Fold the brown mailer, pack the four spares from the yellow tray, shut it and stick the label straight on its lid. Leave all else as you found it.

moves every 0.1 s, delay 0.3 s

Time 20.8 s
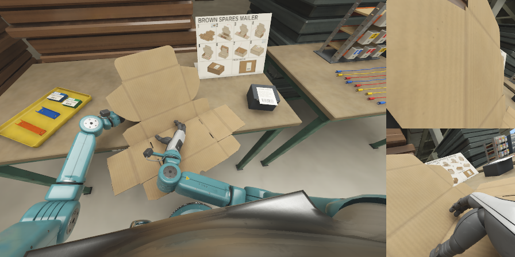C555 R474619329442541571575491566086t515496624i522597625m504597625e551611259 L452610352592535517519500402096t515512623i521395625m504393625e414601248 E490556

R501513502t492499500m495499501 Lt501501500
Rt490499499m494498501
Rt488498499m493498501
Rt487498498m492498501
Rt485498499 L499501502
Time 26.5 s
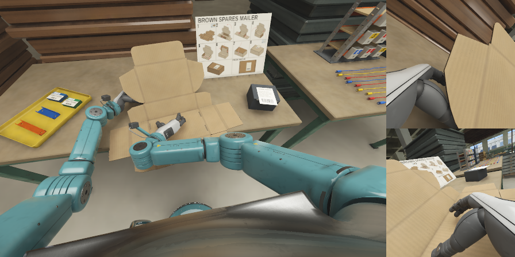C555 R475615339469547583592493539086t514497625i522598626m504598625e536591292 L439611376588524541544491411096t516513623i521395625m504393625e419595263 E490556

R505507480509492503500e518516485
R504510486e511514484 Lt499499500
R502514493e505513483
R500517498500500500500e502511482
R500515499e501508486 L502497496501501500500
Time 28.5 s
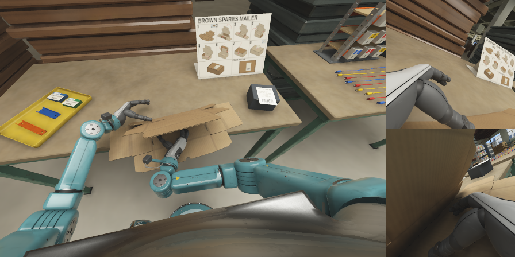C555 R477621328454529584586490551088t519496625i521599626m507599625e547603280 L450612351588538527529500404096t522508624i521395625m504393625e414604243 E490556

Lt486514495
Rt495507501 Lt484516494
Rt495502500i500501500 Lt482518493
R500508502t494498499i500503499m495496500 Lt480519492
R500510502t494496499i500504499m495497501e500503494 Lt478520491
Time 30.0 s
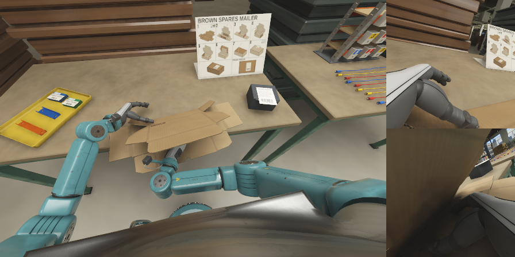C555 R477622328454530584586490550081t523502626i522596626m510600625e547604279 L450613349575559530534505406096t528506624i521395625m504393625e413604241 E490556

Lt459522483
Lt460523483
hold
L504519494
L504512497501502505500
L504503500501501505500t461523483
Rt492494499 L505497503501501506500t464523483
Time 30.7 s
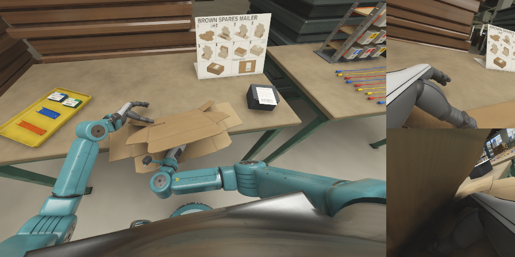C555 R477621328454530584586490550081t523502626i522597626m510600625e546604278 L450613349575558530534504406096t525506625i521395625m504393625e413604241 E490556

L505494505501502507500t468521484
L508496503501502507500t473517485
L511497500501502507500t487516489
L513499498500502506500t493513492
L513501496499501504500t499513493
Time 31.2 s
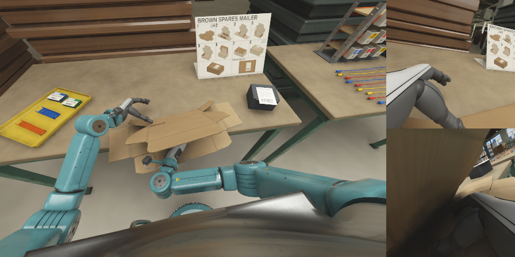C555 R477621327454529584586490550082t523501625i522597625m510599625e547604278 L452608351572563530535505406096t503515620i521395625m504393625e415603246 E490556

L509507493499500503500t505513495
L505515490t509512496
L503521489499500502500t508511497
L505524489499500502500t506512496
R500510503 L509525490500500502500t507514495
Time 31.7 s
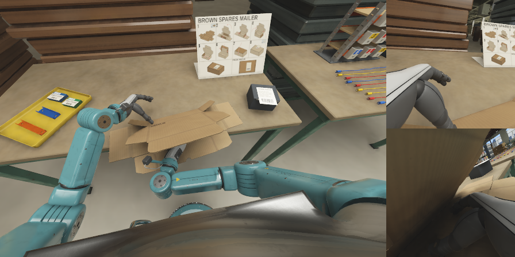C555 R477621327454530584586490550082t523501625i522597625m510600625e547604278 L456606350566569529533507406096t496513619i521395625m504393625e416603247 E490556

L511527490500499502500t507516494
L512527492t507517494
R500501502500500500500 L501501502500500500500t506516494i500501500m500503500
Lt500514494
Lt497510496m500502500
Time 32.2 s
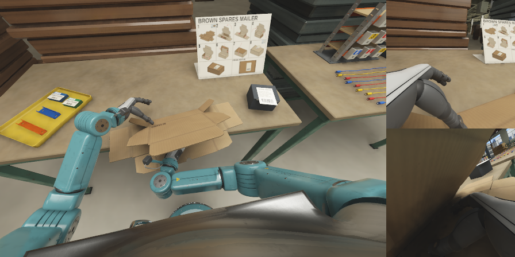C555 R477622328454530584586490550084t523501625i522597625m510601624e547604279 L454609347564572527532507406096t513507624i521395625m504393625e415604245 E490556

Lt498502499
L500501500
Lt498501499
R500506501 Lt498503498i500494498m500498500
R500510501 Lt497504498
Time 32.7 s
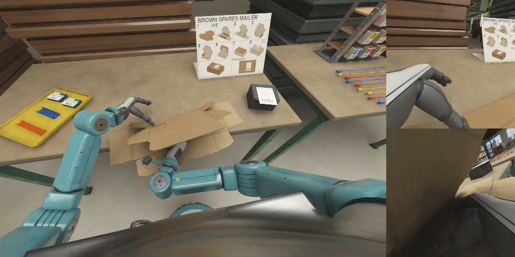C555 R477620327454529584586489550087t520497625i521598625m507601625e547604278 L454608347564572527532507405096t516518621i521400626m504396625e414603245 E490556

R500513501e500503492 L499501500500499498500i500494498m500498500
L496500498501497492500t497503499
L492498500502496486500t497503498
L490497507502498482500
L490497512503499482500t500492502i500504500m500504500
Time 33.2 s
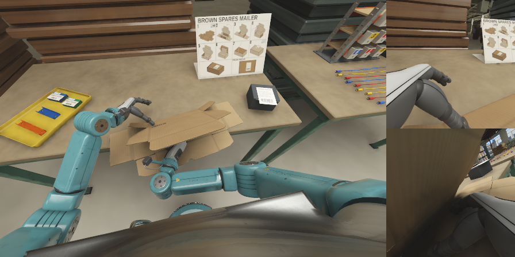C555 R477621327454528584586490550087t522497625i522598625m509601625e547605277 L453608347566570528533507406096t515517621i521397625m504394625e415604243 E490556

L491498511503500485500t501487505m500505500
L494500507503500487500i500503500
L495502507504500489500t500494503m500504500
L496504507504500489500m500503500
L496504507504499489500
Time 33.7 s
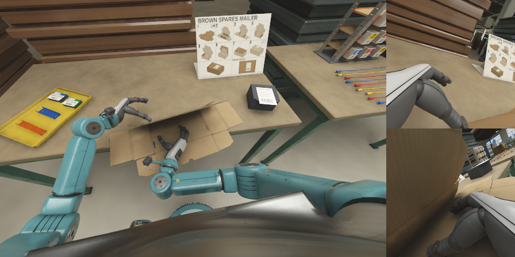C555 R477622327454528584586489550086t523498625i522598625m509601625e547605277 L450605350582547533537501407096t516515621i521403627m504398625e414604242 E490556

L496504507503498491500t496491503i500495499
L496504507502498495500t496480504i500501500m500504500
L497503508502498498500t496469505i500509501m500508500
L497504509502498499500t495464504i500515502m500510500
L497501509502498498500t498474501i500512501m500509500
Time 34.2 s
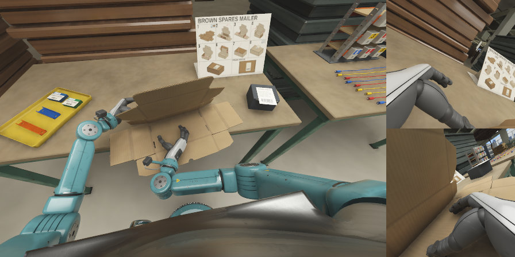C555 R477622327454528584586489550086t523498625i522598625m509602625e547605277 L448604353589528536537499407096t521513623i521403627m504401625e415605242 E490556

L496500508501498498500t499517497i501482496m500501500
L496501508500498499500t499520497i501481496m500502500
L495504509499497499500t499514497i501488496m500502500
L494505509498496499500t499500498
L494505509497496499500t500500499
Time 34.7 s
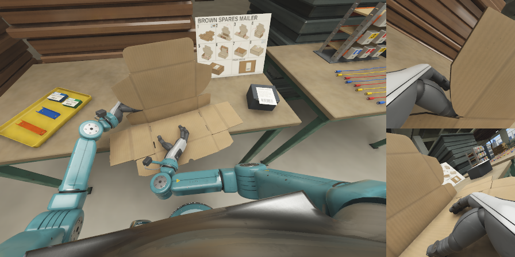C555 R477622327454528584586489550086t523498625i522598625m510602625e547605277 L446605356589524539540500408060t516487627i521414629m504411625e417605244 E490556

L490507506498498501500t500497500i500505499m500505500
L481514497500501507500t500496500i500509500
L473520489501504511500i500505500
L471523485501506513500t500496500i500504500
L475519487501506511500t500497500i500502500m500502500
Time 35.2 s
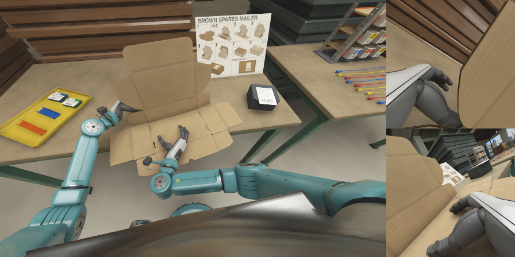C555 R477622327454528584586490550086t523498625i522598625m510602625e547605277 L441607360587526542544498410066t516494625i521411626m504416625e416604245 E490556

L486510493500504507500t500491499i500507499m500504499
L496504499500501502500t500484498i499511499m500506499
Lt500501500i499500500m500498500
Li500496500
hold
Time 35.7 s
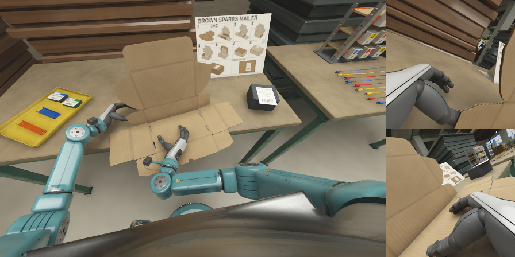C555 R477622327454528584586489550086t523498625i522598625m510602625e547605277 L430616353584541536537506407051t516486624i521420625m504420625e410602243 E490556

hold
hold
L500500499t500501500
L502498492
L504496483
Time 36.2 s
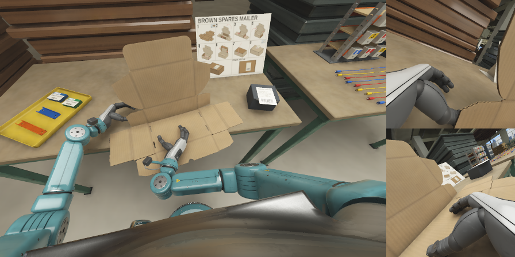C555 R477622327454528584586489550086t523498625i522598625m510602625e547605277 L431616353584540536537506407055t515488625i521418625m504418625e410602242 E490556

L505495478
L506495478
L514495480
L523496482t500499500i500502501m500502500
L530497488t500496500i500503501
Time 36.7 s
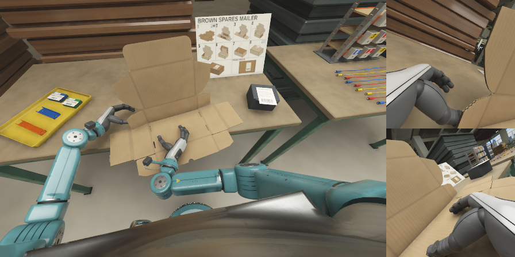C555 R477622327454528584586489550086t523498625i522598625m510602625e547605277 L433614346584541537537506407055t515488625i521418625m504418625e408603233 E490556

L531500494500501500500t501491499i500506500m500503499
L527502500t502483497i500512498m500506499
L522503503501500500500t502481497i500514498m500508499
L516504505t502478495i500516497m500510499
L514504505501500500500
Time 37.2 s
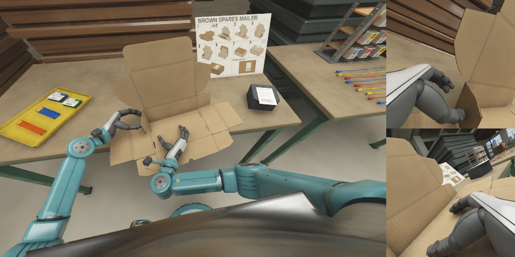C555 R477622327454528584586489550086t523498625i522598625m510602625e547605277 L446612339584541536537506407045t515481624i521422625m504420625e413606228 E490556

L510504506501501501500t502484495i499514496m500510498
L508504506501501501500t501487496i499514497m500509499
L507503506502500501500i499514496m500508498
L506503505t500491497i500513497m500506499
L504502505501500500500t501491497i500511497m500505499
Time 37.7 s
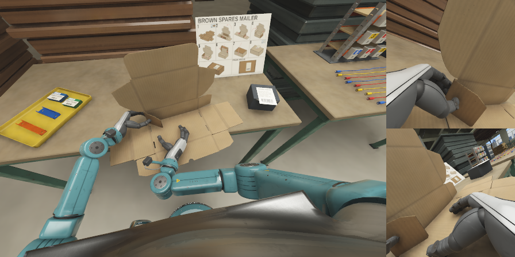C555 R477622327454528584586489550086t523498625i522598625m510602625e547605277 L453613341584541537537509407009t517459620i521436623m504433623e417608230 E490556

L505502505502501500500m500504500
L506503506502501501500
L506503505t500490497i500511497m500504500
Lt500493498i500510498m500503500
L506503502500501500500t499496499i500508498m500502500
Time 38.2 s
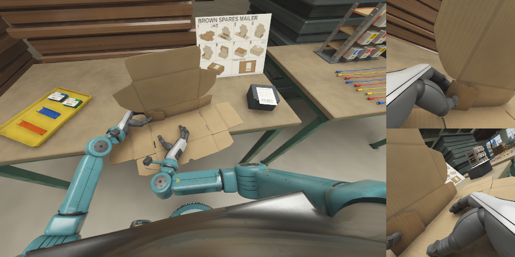C555 R477622328455528584586489550086t523500625i522598625m510603625e547605277 L454613343583540539537513408001t517456620i521441623m504440623e418608231 E490556

L505503502t499500501i500505499m500500499
Lt499501501i500503499m500499500
L501502500499500500500t500499500i500501500m500500501
L495501498498500500500t501498499i500499500m500500501
L491501497t501499499i500498500m500499500
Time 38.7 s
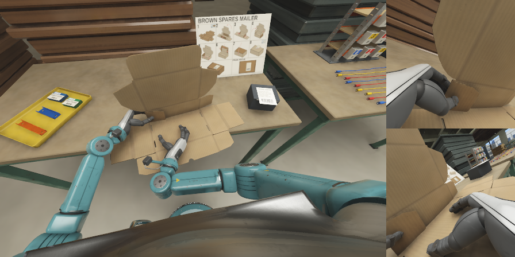C555 R477622328455528585586489549085t523500625i522598625m510603624e547605277 L455613344583540539537514408003t516458621i521441624m504441623e419608231 E490556

L487500497499500499500t501498499i500501500m500501499
L486500498t501499499i500501500m500500499
L486499499500500500500t500501499i500499499m500498499
L481498496t500504500i500496499m500496500
L474496492t500502500i500497499m500498500
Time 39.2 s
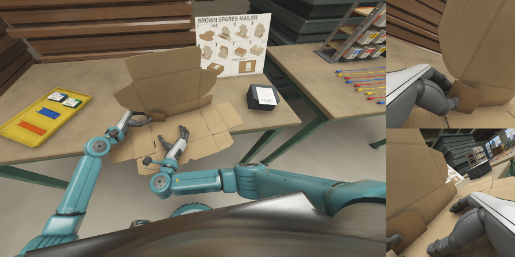C555 R477622327455528585586489549085t523500625i522598625m510603624e546605277 L451613342583540538537512408005t516458621i521439625m504439624e415607230 E490556

L469494488t500511502i500492501m500493501
L469493486t499519503i500487501m500488501
L480496491t499525503i500482501m500484501
Lt499525502i500481501m500483501
Lt500523501i500481501m500481501
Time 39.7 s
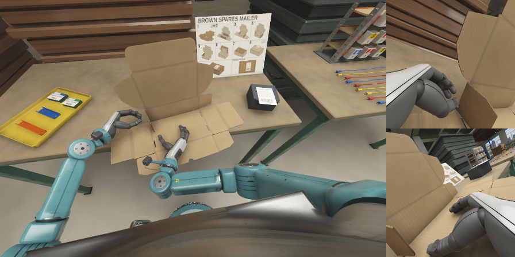C555 R477622328455528585586489549085t523500625i522598625m510603624e547605277 L439611338583540538537512408016t516465622i521433624m504434624e407603224 E490556

L500501501t500520500i500482500m500480500
Lt500516500i500486499m500480500
Lt500514499i500491499m500485500
L499501501t500510499i500494499m500492500
L499501500i500495499
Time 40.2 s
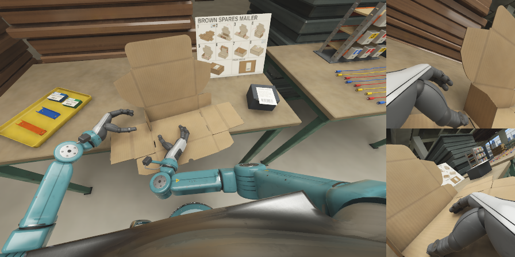C555 R477622328455528585586489549085t523500625i522598625m510603624e547605277 L436610336583540538537512408080t515500625i521404626m504405626e406603223 E490556

hold
hold
hold
R500490501498497498500m496495501e507504495 L500502479499500506500
R502473502497495496500t492494499i499502500m496497501e513507492 L500502456498499512500
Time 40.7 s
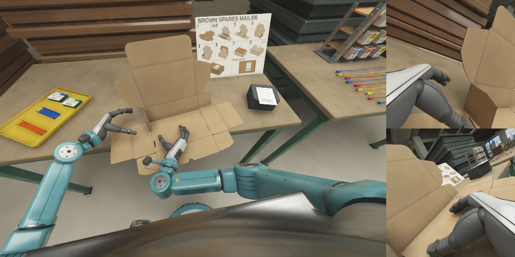C555 R477622328455528585586489549085t523500625i522598625m510603624e546605277 L436610335583540538537512408096t515512623i521394624m504394626e406603223 E490556

R505472503498491493500t495492499i500506500m497502501e519506494 L500501445498499514500
R506484503498488489500t499491498i500505500m498507500e524503498 L501502447498499513500e499488449
R507494505498487487500i500505499 L501509454498500512500e504488454
R507497505498487487500 L500515463498500510500
R506498504498487487500 L499519479499500506500
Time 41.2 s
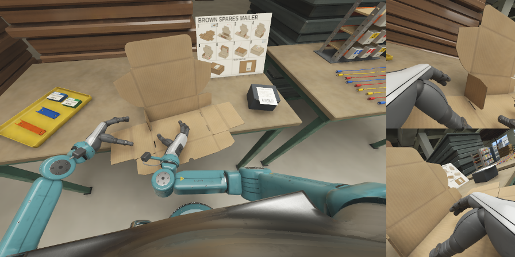C555 R478613328450536579580484558094t515493624i521602625m505602626e554607274 L436611318575554538536515408096t515512623i521394624m504394626e403598203 E490556

R506498504498487487500 L500520493
R506497505498487487500 L500514500
R506497504497487487500
R506497504497487487500
R506498504497487487500
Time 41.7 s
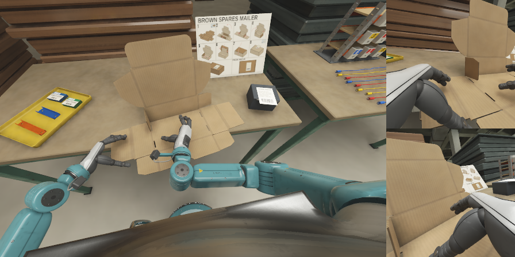C555 R481612329443552564558469576096t515488623i521604625m504606625e567604281 L435620305568563538534518408096t515512623i521394624m504394626e405596192 E490556

R506498505498487487500
R506497504498487487500e518483518
R506497504497487487500
R506497504497487487500
R505498504497487487500
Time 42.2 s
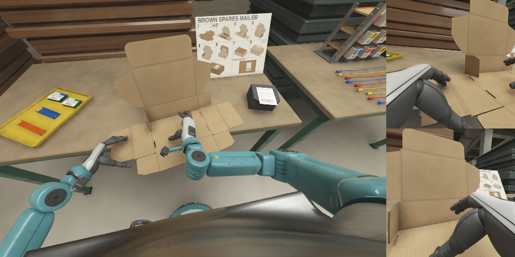C555 R485611331445568548529462588096t515488623i521604625m504606625e577597289 L435620305568563537534518408096t515512623i521394624m504394626e405596192 E490556

R505498504497487487500
R505497504497487487500
R505497504497487487500
R505498504497487487500
R504498504498487487500e506476516
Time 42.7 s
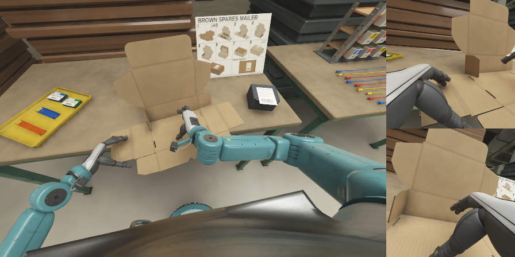C555 R488610332453583532498463593096t515488623i521604625m504606625e584588297 L435620305568563537534518408096t515512623i521394624m504394626e405596192 E490556

R504497504498487487500
R504497504497487486500
R505499504497487486500
R505499504497487488500
R505499505496486490500
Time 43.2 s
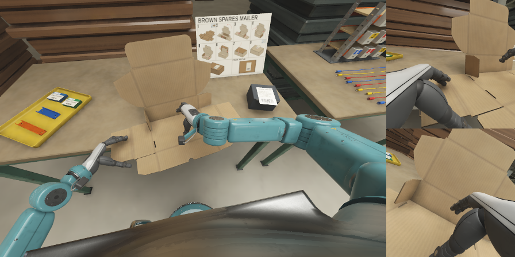C555 R491609334469593519468471590096t515488623i521604625m504606625e587576305 L435620305568563537534518408096t515512623i521394624m504394626e405596192 E490556

R505500505494484491500
R506501506493483494500
R507503506493483497500
R507504507492484501500
R506504507490484503500
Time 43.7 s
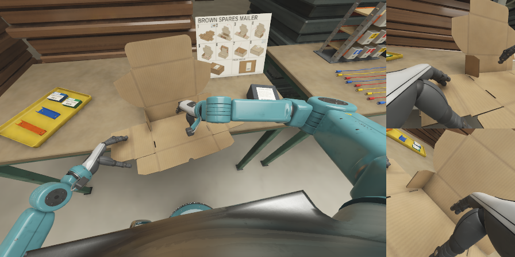C555 R494609336485599506440487579096t515488623i521604625m504606625e590565310 L435620305568563537534518408096t515512623i521394624m504394626e405596192 E490556

R506504507490485505500
R506505507490485506500
R507506507490486506500
R506507507490486506500
R504512506491487506500e491508502
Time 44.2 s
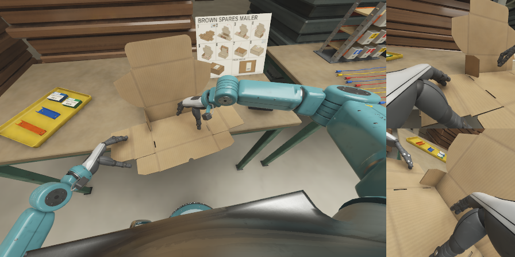C555 R497611339483597485420495559096t515488623i521604625m504606625e594560310 L435620305568563537534518408096t515512623i521394624m504394626e405596192 E490556

R503516505492489506500 L499500501
R502518502495493504500 L498500506
R501516500 L496500511
R500510499500502500500 L494500513500503500500
R500505498500506499500 L492501515500506500500
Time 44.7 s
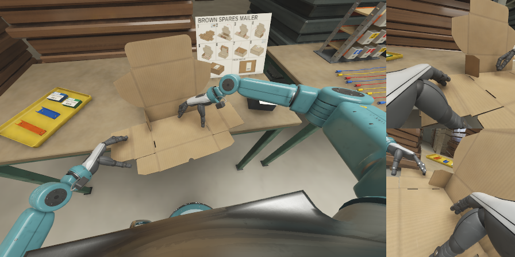C555 R500617342479591465409494541096t515488623i521604625m504606625e590565310 L435620305568563537534518408096t515512623i521394624m504394626e405596193 E490556

R500505496500508499500 L490501518500507500500
R500505496500509499500 L489500520500508500500
R500505496500508499500 L490500519500508500500
R499505496500507500500t499501500 L492500516500507500500
Rt499502500m499498500 L495500510
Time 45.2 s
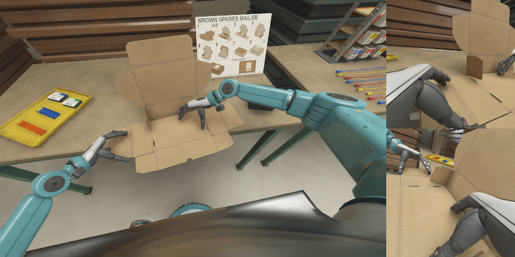C555 R499620342476591467412494548096t516487623i521604625m505607625e592565309 L431620313571563531526518405096t516513623i521394624m504394626e396593205 E490556

Rm499498501 Lt499498501
Rm499497501
hold
Rt499503501m499496501
Rt498504501 Lt499497501
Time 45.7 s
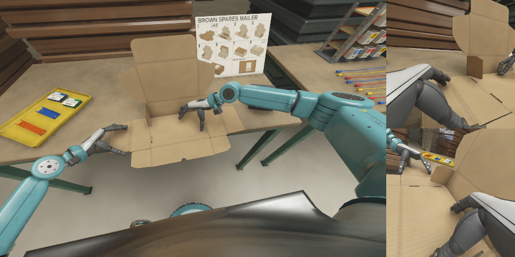C555 R499620341473591469416494554096t516487622i521604625m504608625e593564309 L429620318573563526519517403096t516513623i521394624m504394626e394593211 E490556

Rt498505501m499496501 L500500500
Rt499506501m499495501
Rt499507501
R500505498t498506501 L500500501
hold
R500505498t497504500m500494501
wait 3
Rm499495501
hold
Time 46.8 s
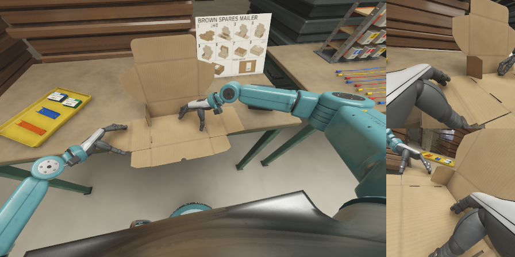C555 R499619341473591469416494554096t516490622i521604625m504606625e594564309 L429620318573563526519518403096t515512623i521394624m504394626e394593211 E490556

hold
hold
hold
Lt500499500
Rt497503500
hold
hold
Rt496504501
hold
hold
hold
Rm500496501
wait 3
